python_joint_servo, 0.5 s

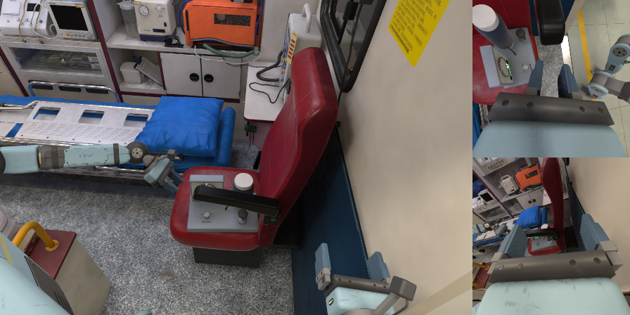R joints 16 20 -11 126 -127 51 -7, 567 -172 678, 71 70 -7, 69 -71 -12, 94. L joints 3 60 -24 103 -82 44 -59, 508 393 380, 38 -67 -64, -87 -49 0, 28. Torso joints 354. Camera 239 -200 1205, 46 50 -73, 76 -65 3
right.servo_j([0.284, 0.351, -0.184, 2.201, -2.224, 0.889, -0.130])
right.gripper.move(0.094)
left.servo_j([0.045, 1.055, -0.419, 1.790, -1.425, 0.760, -1.038])
left.gripper.move(0.028)
torso.move(0.354)

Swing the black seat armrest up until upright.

right.servo_j([0.283, 0.351, -0.183, 2.202, -2.223, 0.888, -0.131])
left.servo_j([0.144, 0.871, -0.531, 1.615, -1.521, 0.752, -1.099])
left.gripper.move(0.000)
